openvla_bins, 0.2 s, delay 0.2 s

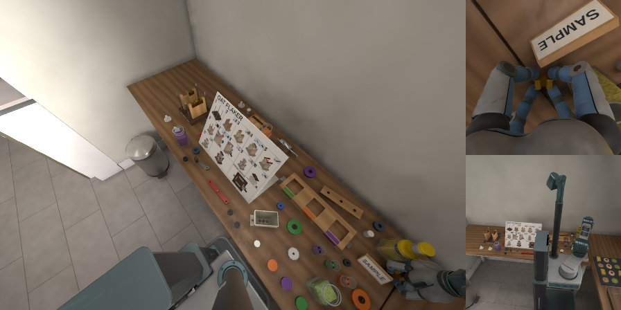R 598 435 602, 0 50 87, 61 -69 40, 27, tips 0 -23 156, 24 0 156, 0 23 156, -24 0 156. Base. Head 141 60. Camera 761, 0 -50 -87

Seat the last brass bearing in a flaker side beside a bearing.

128 121 115 128 128 128 20 128 128 128 128 128 128 128 128 128 128 128 128 128 128 128 128 128
